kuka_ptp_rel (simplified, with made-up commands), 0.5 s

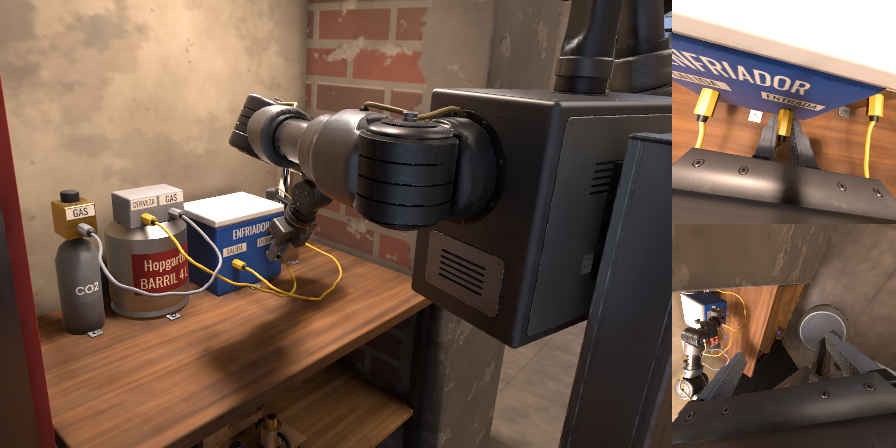R joints 170 -18 91 135 71 62 -166, 246 -356 492, 27 28 -92, -59 -71 -39, 110. L joints 91 1 -115 68 -63 -23 -6, 692 91 81, 53 15 -83, 27 -96 0, 18. Torso joints 787. Camera -337 617 534, 79 -53 -31, -55 -84 5

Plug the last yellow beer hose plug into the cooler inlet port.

R: PTP_REL {A1 -0.47, A2 0.09, A3 0.76, A4 -0.37, A5 0.48, A6 -0.62, A7 1.03}
L: PTP_REL {A1 0.06, A2 0.11, A3 0.03, A4 0.38, A5 0.00, A6 -0.57, A7 0.16}
L: GRIP(0.3)
